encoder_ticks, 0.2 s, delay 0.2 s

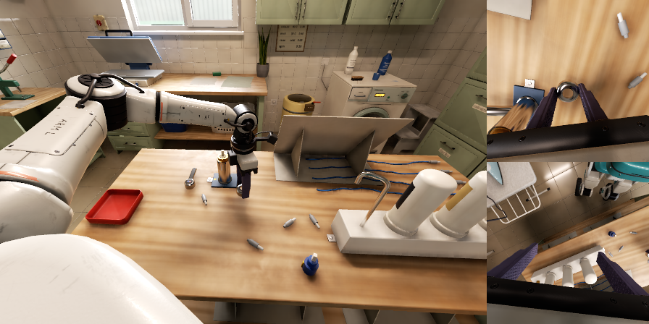R joints 154 33 -126 71 -43 112 -149, 418 -268 480, 0 0 -100, 0 100 0, 128. L joints 100 49 -115 87 -82 73 -3, 511 312 59, 0 0 -100, -62 -78 0, 47. Torso joints 390. Head 35 38. Camera 140 49 531, 64 45 -62, 58 -82 0
3805,2422,618,2860,1554,3325,351,128,3182,2603,743,3036,1111,2884,2017,47,390,2448,2481

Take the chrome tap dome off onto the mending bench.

3805,2422,618,2861,1554,3325,351,128,3126,2591,737,3022,1083,2827,1988,36,390,2448,2481
